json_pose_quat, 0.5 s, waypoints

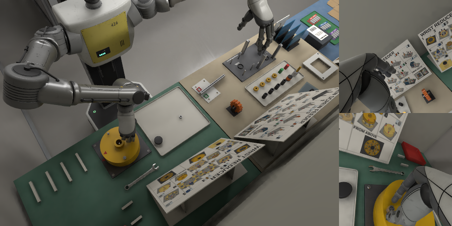R 538 -152 84, -1 0 -100, 82 -58 -1, 11, tips 15 29 135, 17 65 136, 7 47 80, -11 44 71. L 590 380 406, 0 0 -100, -100 0 0, 104, tips 9 10 133, 25 -112 135, 7 -113 135, -11 -113 131. Base. Camera 915 -278 1025, -35 31 -88, 60 80 4
{"right": {"position": [0.538, -0.152, 0.084], "rotation": [0.004, -0.889, -0.459, 0.003], "gripper": 0.011, "thumb": [0.015, 0.029, 0.135], "index": [0.017, 0.065, 0.136], "middle": [0.007, 0.047, 0.080], "ring": [-0.011, 0.044, 0.071]}, "left": {"position": [0.590, 0.380, 0.406], "rotation": [0.000, -0.707, 0.707, 0.001], "gripper": 0.104, "thumb": [0.009, 0.010, 0.133], "index": [0.025, -0.112, 0.135], "middle": [0.007, -0.113, 0.135], "ring": [-0.011, -0.113, 0.131]}, "base": [0.000, 0.000, 0.000]}

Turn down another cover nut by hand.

{"right": {"position": [0.517, -0.151, 0.085], "rotation": [0.003, -0.889, -0.459, 0.000], "gripper": 0.004, "thumb": [0.016, 0.036, 0.134], "index": [0.017, 0.065, 0.135], "middle": [0.006, 0.047, 0.080]}, "left": {"position": [0.590, 0.381, 0.405]}, "base": [0.001, 0.000, 0.000]}
